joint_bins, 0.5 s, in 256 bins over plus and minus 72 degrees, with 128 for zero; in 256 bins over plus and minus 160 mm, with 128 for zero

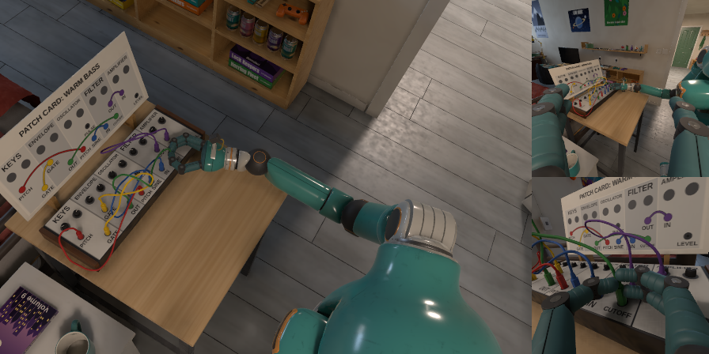R joints 13 27 11 86 108 -24 15, 584 -377 76, 96 28 -1, 28 -95 -10, 0, tips 0 -11 129, 12 2 131, -12 10 131. L joints 16 37 34 132 -62 78 -120, 326 207 350, 28 -96 -7, -96 -28 -2, 126, tips 0 75 145, 12 -74 147, -12 -74 147. Torso joints 474. Base. Camera 286 175 1071, 3 -51 -86, -93 -33 15

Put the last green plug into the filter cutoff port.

128 128 128 128 128 128 128 40 128 107 139 128 153 137 128 148 136 128 128 128 128 128 128 128 255 128 128 128 128 128 128 128 128 128 128 128 128 128
